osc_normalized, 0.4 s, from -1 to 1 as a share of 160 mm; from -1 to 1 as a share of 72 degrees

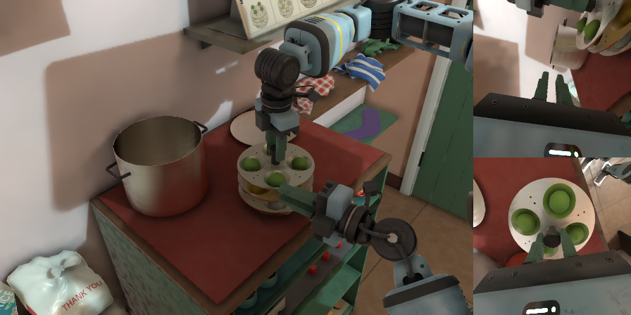R 475 -228 151, 0 0 -100, -71 71 0, 30. L 413 -59 181, 95 -31 -1, -1 1 -100, 16. Base. Camera 305 495 699, 28 -75 -60, -95 -32 -4

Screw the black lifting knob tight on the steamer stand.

[-0.002, 0.002, 0.000, 0.001, 0.000, -0.569, 0.99, 0.000, 0.000, 0.000, 0.000, 0.000, 0.000, 0.72, 0.000, 0.000, 0.000]
